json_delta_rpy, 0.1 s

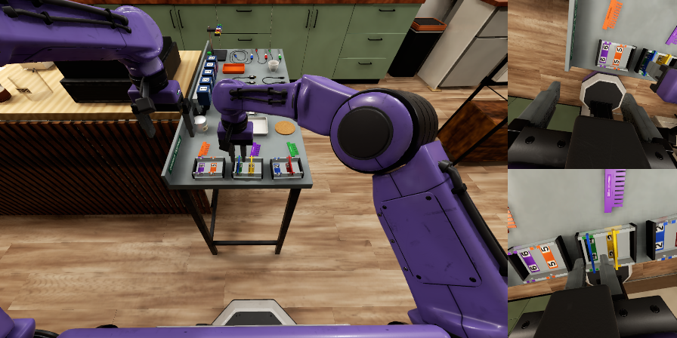R 559 45 71, 0 -1 -100, -3 -100 1, 24. L 529 206 205, 0 0 -100, 0 -100 0, 94. Camera 126 0 551, 62 -1 -78, -1 -100 0

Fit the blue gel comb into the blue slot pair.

{"right": {"position": {"x": -0.1, "y": 0.2, "z": -1.0}, "rotation": {"roll": 0.1, "pitch": -0.1, "yaw": -0.3}}}
